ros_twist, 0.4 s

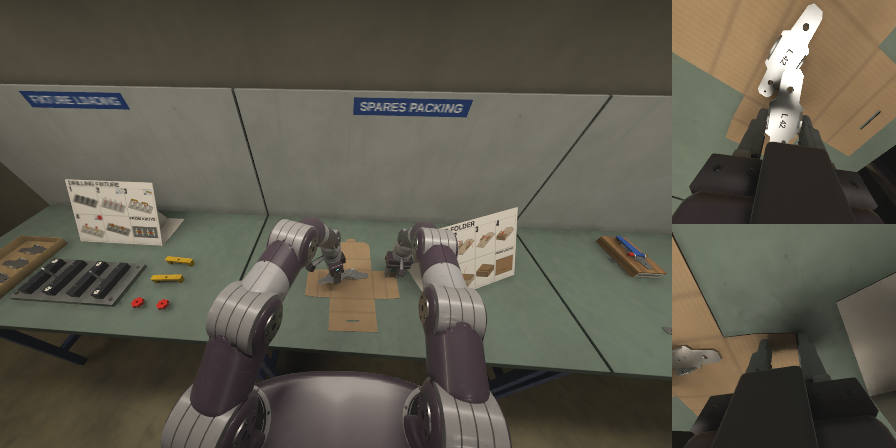R 567 -237 875, -1 8 -100, 0 -100 -8, 40. L 526 8 925, 2 -8 -100, -93 -37 1, 46. Base. Camera 27 0 1696, 72 1 -70, 1 -100 0

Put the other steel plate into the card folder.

right_twist: {linear: {x: 0.000, y: -0.001, z: 0.000}, angular: {x: 0.00, y: 0.00, z: 0.00}}
right_gripper: {position: 0.040}
left_twist: {linear: {x: -0.055, y: -0.116, z: 0.000}, angular: {x: 0.00, y: 0.00, z: -0.69}}
left_gripper: {position: 0.036}
cmd_vel: {linear: {x: 0.000, y: 0.000}, angular: {z: 0.000}}
